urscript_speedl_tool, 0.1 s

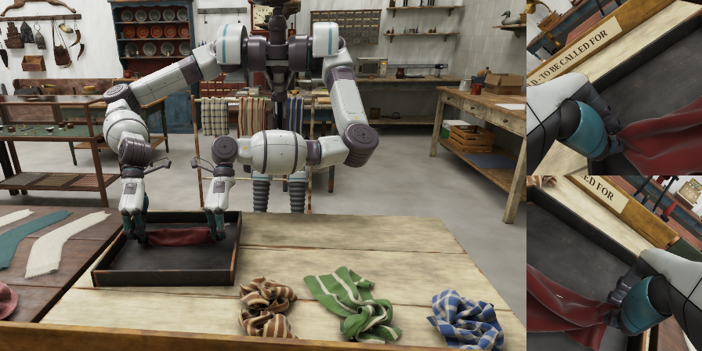R -386 548 938, 0 100 1, 0 1 -100, 0, tips 21 47 154, 31 64 155, 6 62 153. L -146 545 930, 1 100 0, 0 0 100, 0, tips 20 -44 154, 31 -63 155, 6 -61 154. Base. Camera 1402, -1 36 93, 100 2 0

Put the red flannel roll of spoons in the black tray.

speedl(in_tool([0.006, 0.041, 0.031, 0.00, 0.00, 0.00]), a=5) # right
rq_move(255) # right
set_thumb([0.000, 0.000, 0.000]) # right
set_index([0.000, 0.000, 0.000]) # right
set_middle([0.000, 0.000, 0.000]) # right
speedl(in_tool([-0.005, -0.033, 0.041, 0.00, 0.00, 0.00]), a=5) # left
rq_move(255) # left
set_thumb([0.000, 0.000, 0.000]) # left
set_index([0.000, 0.000, 0.000]) # left
set_middle([0.000, 0.000, 0.000]) # left
set_base([0.000, 0.000, 0.00])
